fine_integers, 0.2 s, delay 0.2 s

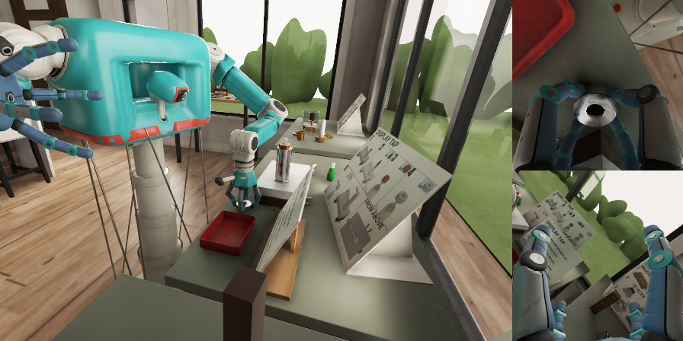R 355 -340 381, 70 71 -7, 71 -70 -4, 126, tips 0 -73 123, 72 0 123, 0 72 123, -72 0 123. L 335 96 14, 1 1 -100, -91 -41 -1, 40, tips 0 25 121, 29 0 122, 0 -28 122, -25 0 121. Base. Camera 754 -510 439, -49 79 -38, 84 54 4
35458,-33986,38101,-18275,-7277,-16780,12610,0,-7255,12322,7237,0,12328,0,7237,12328,-7237,0,12328,33546,9613,1415,-26233,17056,-16,3983,0,2496,12106,2866,0,12200,0,-2827,12231,-2480,0,12135,0,0,0

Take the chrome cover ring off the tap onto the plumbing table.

35501,-33999,38090,-18273,-7275,-16782,12610,0,-7253,12323,7235,0,12329,0,7235,12329,-7235,0,12329,33585,9606,1513,-26310,16941,-15,3961,0,2595,12106,2977,0,12212,0,-2940,12245,-2600,0,12154,-15,0,-1
